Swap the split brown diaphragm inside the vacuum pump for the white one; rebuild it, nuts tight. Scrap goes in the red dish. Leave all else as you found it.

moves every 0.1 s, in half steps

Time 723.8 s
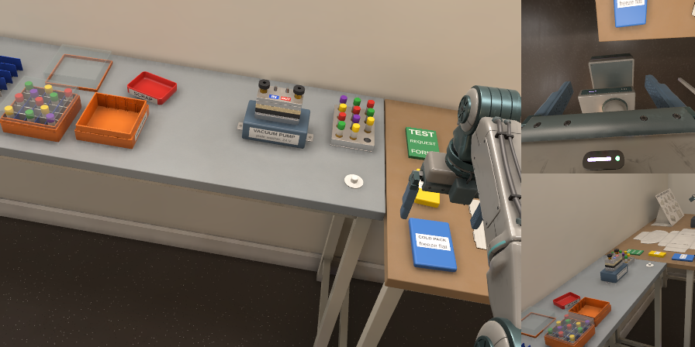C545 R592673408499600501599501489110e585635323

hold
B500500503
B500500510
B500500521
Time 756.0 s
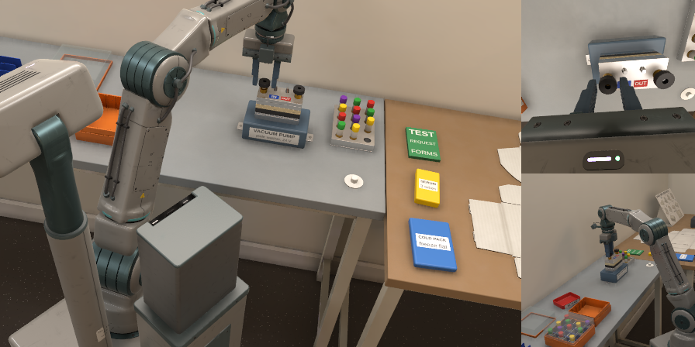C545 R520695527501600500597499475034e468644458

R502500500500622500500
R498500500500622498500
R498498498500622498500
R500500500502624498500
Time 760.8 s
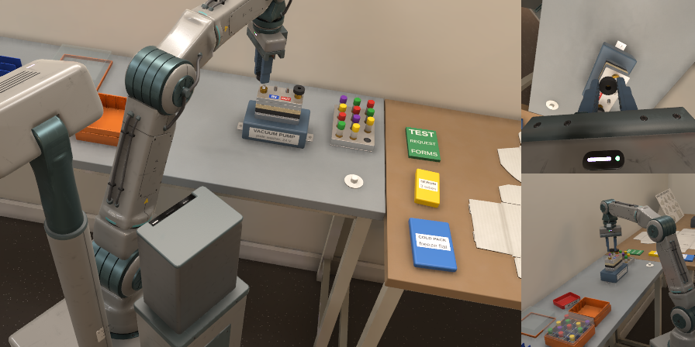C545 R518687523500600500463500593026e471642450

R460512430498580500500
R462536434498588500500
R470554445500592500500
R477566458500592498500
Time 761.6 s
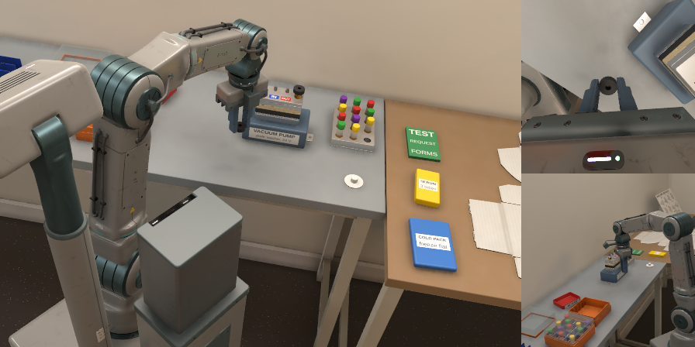C545 R507713504500600500584500554026e460636432

R495586491500578500500
R497572494500556500500
R498552498500534500500
R500534500500516498500
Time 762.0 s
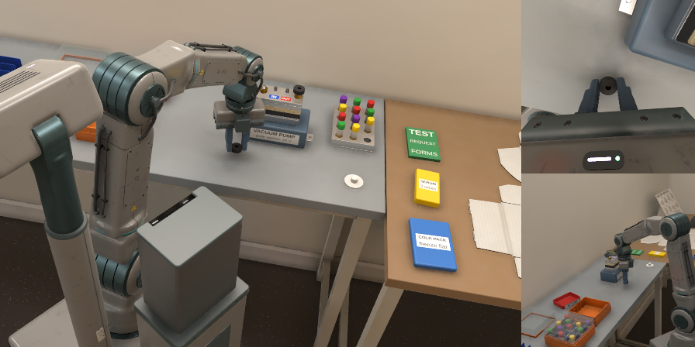C545 R506727503500600500598500520026e461636435

R500522500
R500512500500500500500
hold
R500500500
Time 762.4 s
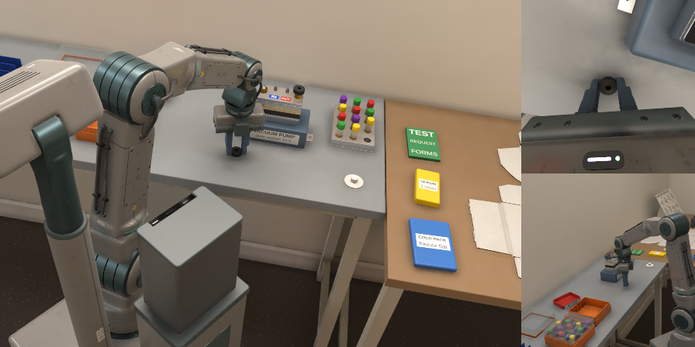C545 R506729503500600500598500520026e461636436

hold
R500500500500500500513
hold
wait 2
R500498500
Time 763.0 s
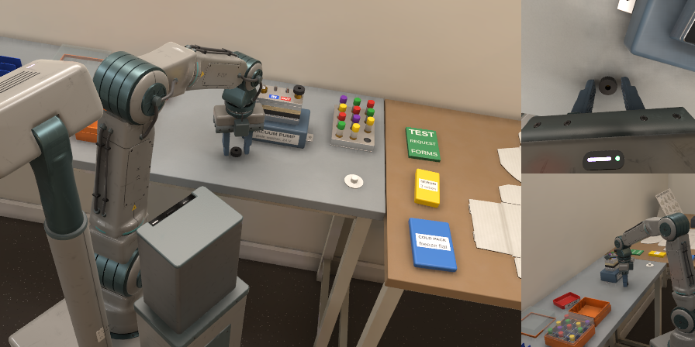C545 R506729503500600500598500520039e461636436

R500486500
R500470500500502500500
R500450500500518500500
R500432502500536500491
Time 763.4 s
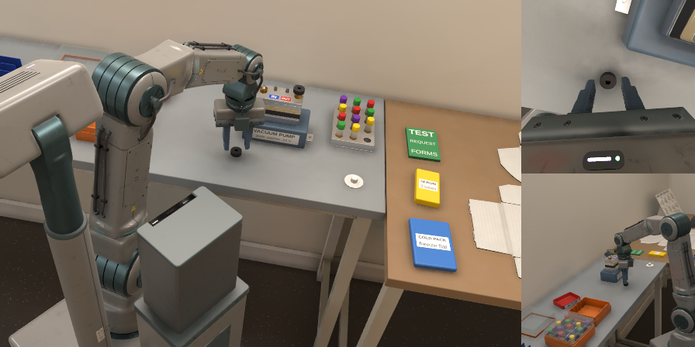C545 R506723503500600500599500515039e460636434

R503416506500562500500
R507410511500582498500
R510412517500590498500
R510418521500592500500
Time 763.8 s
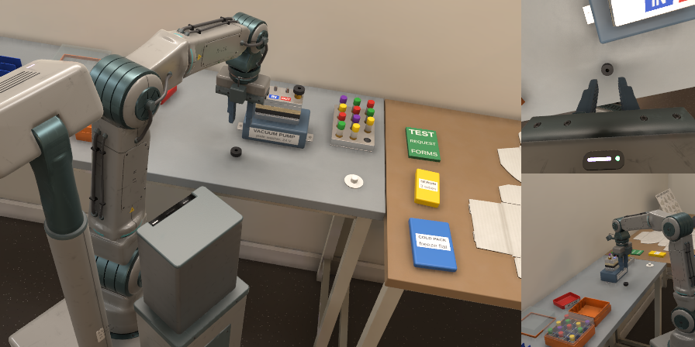C545 R507707504500600500595500470030e459636433

R517428528500594500500
R522436538500592500500e522508536
R528450551500592500500
R537466560500592500500
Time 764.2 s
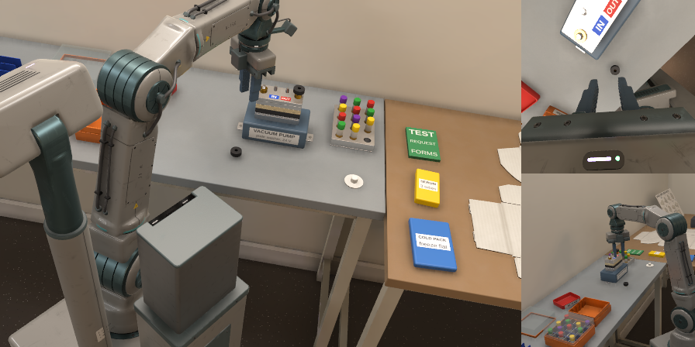C545 R512691512500600500548500412030e464637440

R538494572500588498500
R538520572500580498500
R530538553502560498500
R517546528502538500500
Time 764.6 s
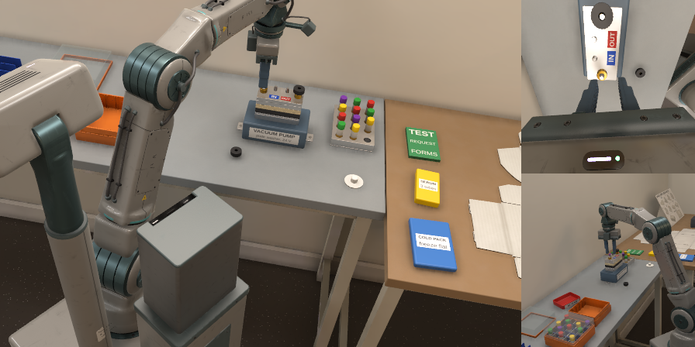C545 R520693526500600499494499400030e470643455

R505538509502518500500
R502530502
R500518500
R500506498500500500482
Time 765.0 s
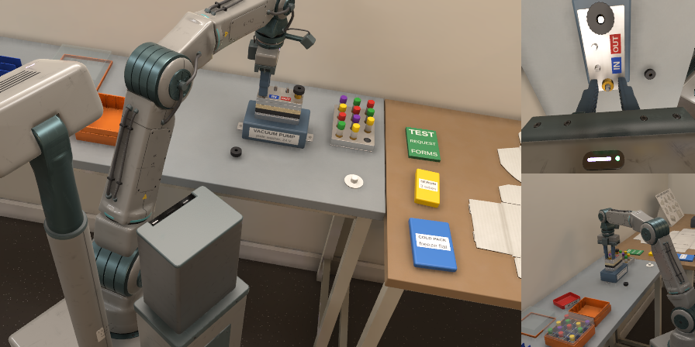C545 R521700527500600500485500401030e470644456

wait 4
R500500500500500500493
hold
hold
R500486500
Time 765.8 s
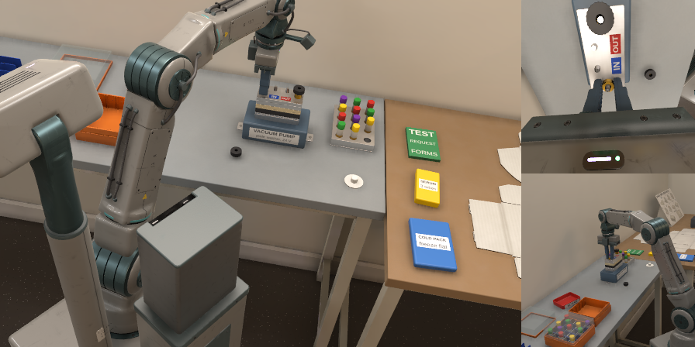C545 R521700527500600500485500401017e470644456

R500470500
R500456498
R497454494500504500500
R491466477500510500500
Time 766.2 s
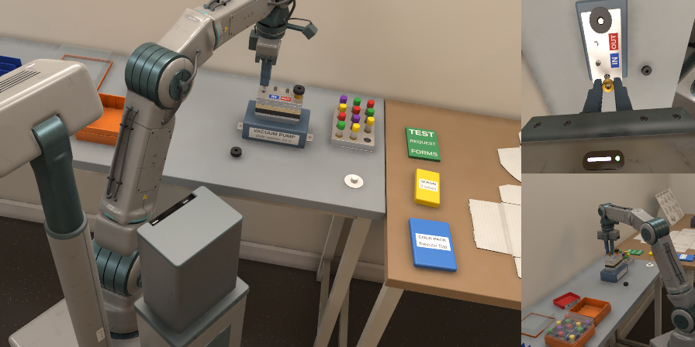C545 R520692527500600500484500401017e470644456

R483486456500518500500
R474514431500528500500
R466540413500540498500
R463560406500550498500
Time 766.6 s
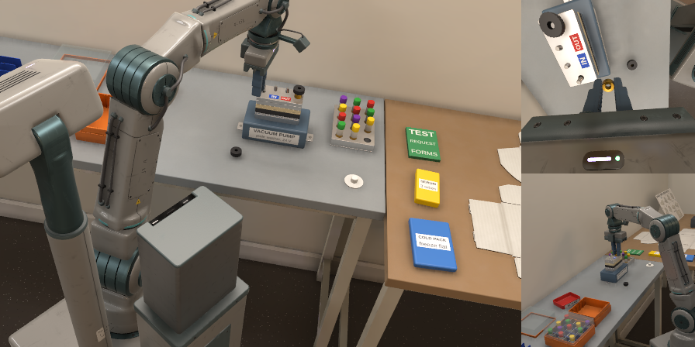C545 R515694514500600500465500407017e463638443

R463572406500554500500
R468584413500556500500
R471590421500556500500
R474592434500548500500
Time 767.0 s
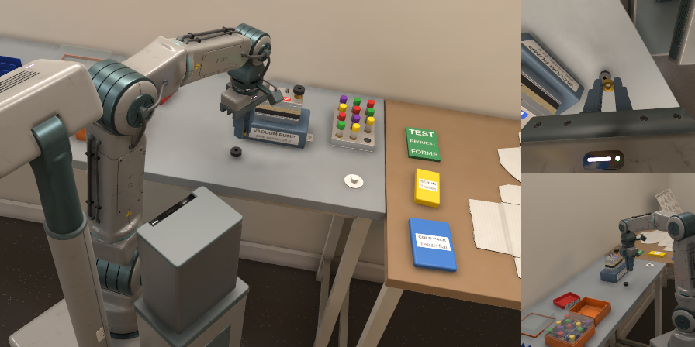C545 R508712495500600501430501428017e457635426

R480588450500538500500
R489572471498526500500
R497552488498516500500
R500534498
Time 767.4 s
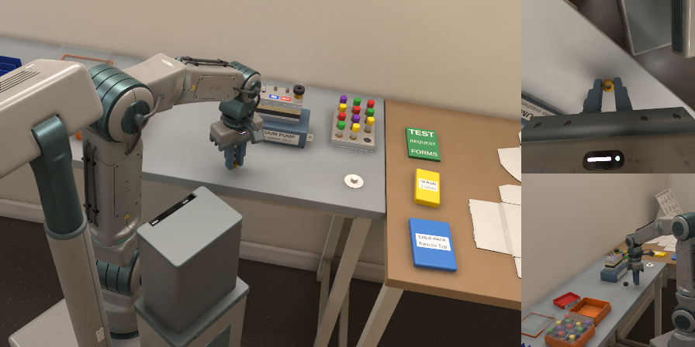C545 R505727488500600500417500445017e457634424

R500522500
R500512498
R500504500
hold
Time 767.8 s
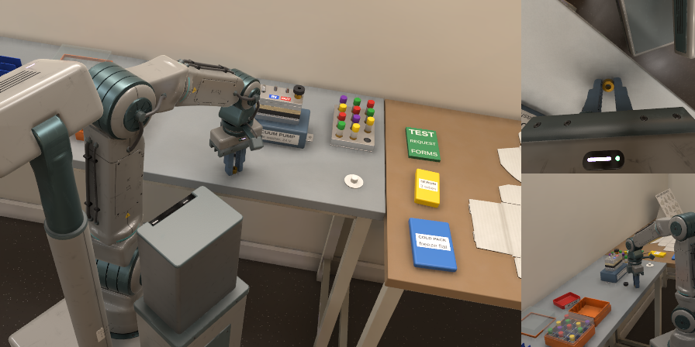C545 R505730488500600500416500445017e457635425

hold
R500500500500500500511
hold
hold
hold
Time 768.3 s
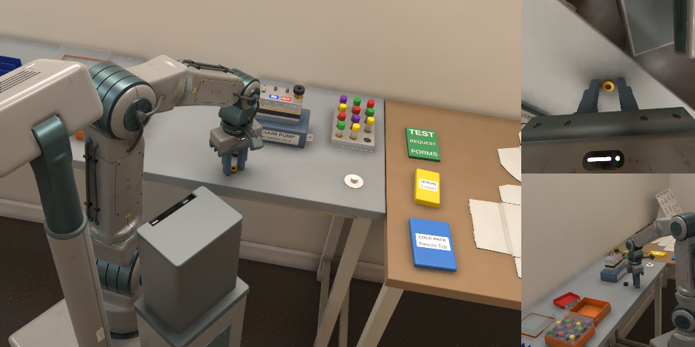C545 R505730488500600500416500445028e457635425

R500492500
R500478500
R502460502502502500500
R505444506500508500500
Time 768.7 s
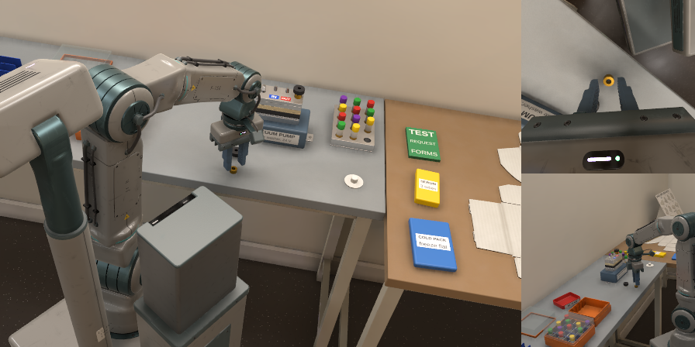C545 R505726488500600500416500446028e457634423

R516426518500518500513
R532412537500530500500
R550408553500540500500
R564412563500546500500
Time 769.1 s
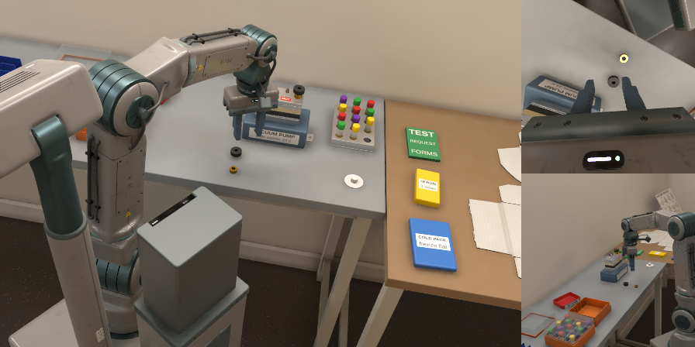C545 R514706496500600500406500467041e458635427

R571422572500552500500
R575430576500554500500e547524595
R578440580500552500500
R582450581500548500500
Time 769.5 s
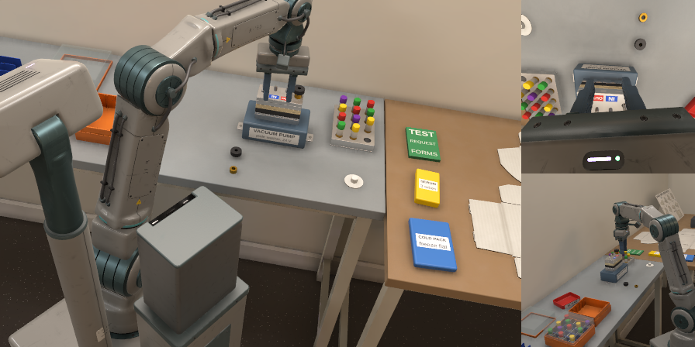C545 R529691512500600500400500504041e468640447

R573470576500540498500
R562490563500530498500
R543512543502518500500
R525532523502510500500
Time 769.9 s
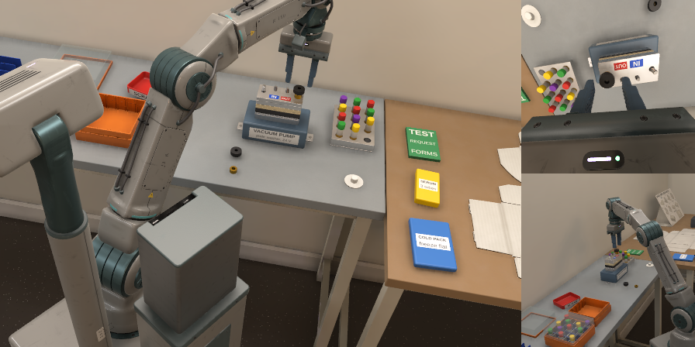C545 R540689523500600500403500522041e479650464

R509538507
R502534502500502498500
R500524500
R498512500500500500500
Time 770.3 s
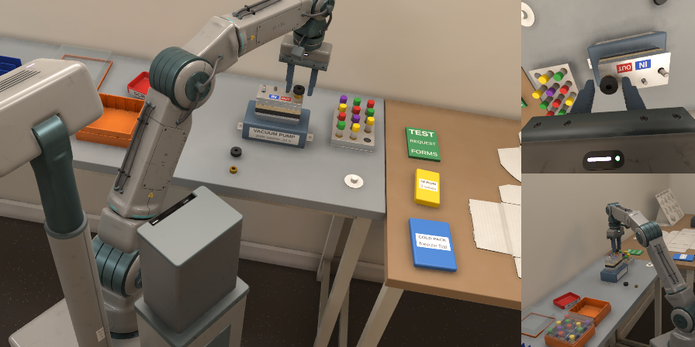C545 R541696524500600500403500525041e479650465

R500502500500500500474
hold
R500500500
hold
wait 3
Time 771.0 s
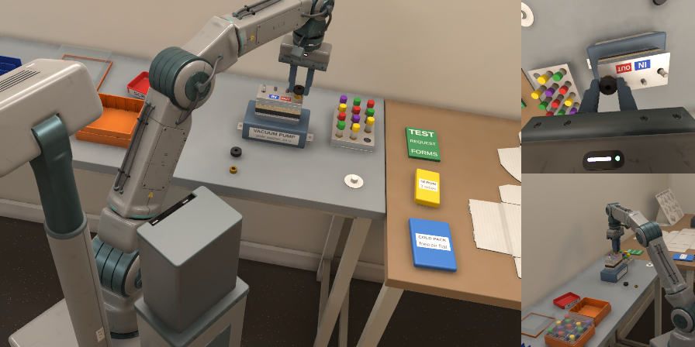C545 R541696525500600500403500525026e479650465

R502500500500450500500
R502500500500400502500
R502500498500378502500
R502500498500378502500
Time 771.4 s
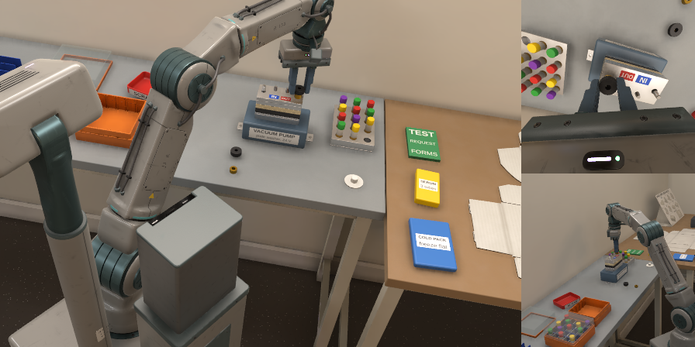C545 R541696525501600500405501468026e480650463

R502500498500378502500e518498484
R502500498500376502500
R502500498498376502500
R502498498498378502500
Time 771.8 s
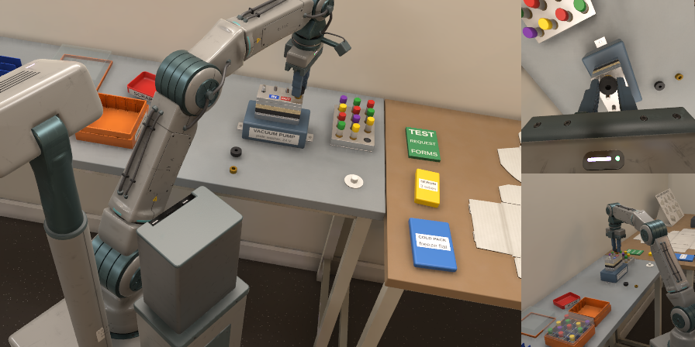C545 R541696525501600501466501406026e483649460

R502498498498378502500
R502498498498378502500
R502498498498378500500
R502498498498378500500
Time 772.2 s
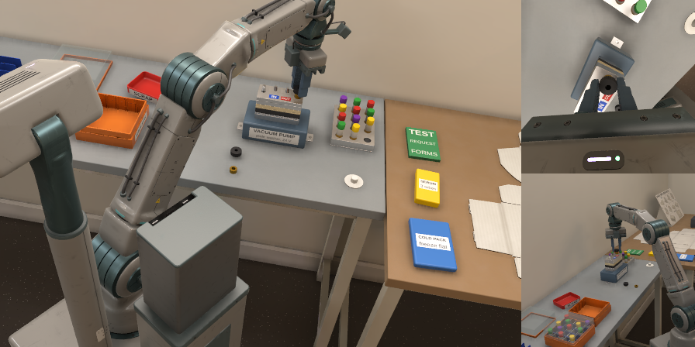C545 R541696525500600501552501414026e485649458

R502498498500378500500
R502498498500378500500e519500486
R502498498500378500500
R502498498500378500500
